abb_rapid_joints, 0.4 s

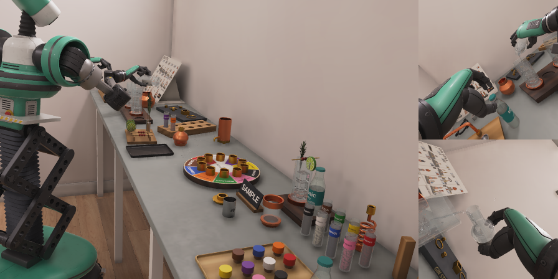R joints 59 13 -56 76 -45 -76 56, 715 -138 202, 62 -63 -47, 64 5 77, 48, tips 15 13 124, 24 76 125, 7 76 125, -10 43 56, -22 42 51. L joints 79 21 -37 30 108 -62 -74, 745 168 191, 32 -48 -82, -46 67 -58, 40, tips 15 -19 124, 24 -75 125, 6 -75 125, -10 -40 66, -21 -39 60. Torso joints 238. Base. Camera -1133 -1315 568, 88 37 -30, 41 -91 7
T_ROB_R: MoveAbsJ [59.0,12.6,-56.2,75.7,-45.4,-75.5,55.6], vmax, fine, tool0;
T_ROB_R: g_MoveTo 48.5;
T_ROB_R: Set_thumb [15.4,12.8,124.4];
T_ROB_R: Set_index [23.9,76.2,125.2];
T_ROB_R: Set_middle [6.6,76.2,124.8];
T_ROB_R: Set_ring [-10.2,43.4,55.8];
T_ROB_R: Set_little [-22.1,42.3,50.8];
T_ROB_L: MoveAbsJ [78.5,21.0,-36.5,29.8,108.2,-61.6,-73.9], vmax, fine, tool0;
T_ROB_L: g_MoveTo 40.3;
T_ROB_L: Set_thumb [15.2,-19.4,124.0];
T_ROB_L: Set_index [23.8,-74.6,125.4];
T_ROB_L: Set_middle [6.4,-74.7,125.5];
T_ROB_L: Set_ring [-9.9,-40.3,66.3];
T_ROB_L: Set_little [-21.2,-38.9,60.0];
Set_torso [237.8];
Set_base [0.0,0.0,0.0];

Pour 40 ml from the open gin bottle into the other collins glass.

T_ROB_R: MoveAbsJ [59.3,12.4,-56.3,75.5,-45.4,-75.5,55.1], vmax, fine, tool0;
T_ROB_R: g_MoveTo 33.6;
T_ROB_R: Set_thumb [16.8,43.8,117.4];
T_ROB_R: Set_index [22.5,64.1,123.1];
T_ROB_R: Set_middle [6.6,60.5,119.4];
T_ROB_R: Set_ring [-10.3,43.7,55.6];
T_ROB_R: Set_little [-21.7,42.3,50.7];
T_ROB_L: MoveAbsJ [78.4,21.1,-36.5,30.1,108.2,-61.5,-73.8], vmax, fine, tool0;
T_ROB_L: g_MoveTo 40.0;
T_ROB_L: Set_thumb [14.8,-18.7,124.1];
T_ROB_L: Set_index [23.8,-74.3,125.4];
T_ROB_L: Set_middle [6.4,-74.4,125.1];
T_ROB_L: Set_little [-20.5,-39.0,59.3];
Set_base [0.0,0.1,0.0];
